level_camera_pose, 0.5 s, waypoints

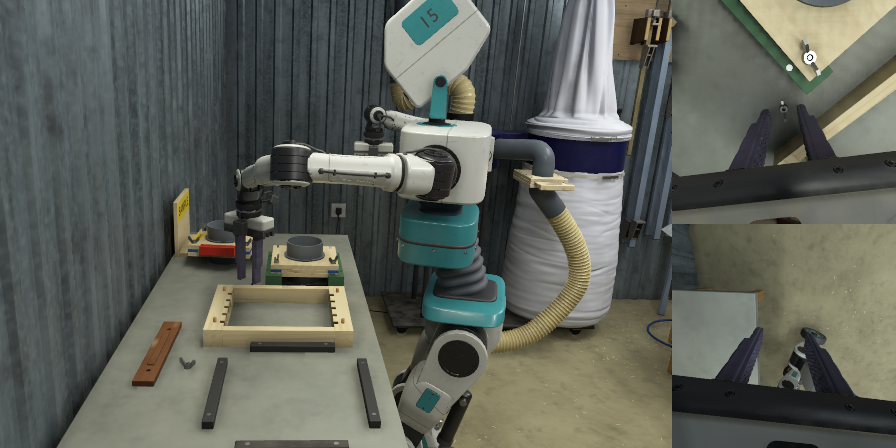R 137 439 1997, 0 100 0, 100 0 -5, 60. L -206 565 1480, 0 100 0, 86 0 -52, 38. Base. Camera 608, 1 27 96, 100 -4 0
R534610749500600500600500495060 L449641620500600500586500448038 B500500500

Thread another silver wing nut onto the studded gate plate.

L449648620500600500586500448038
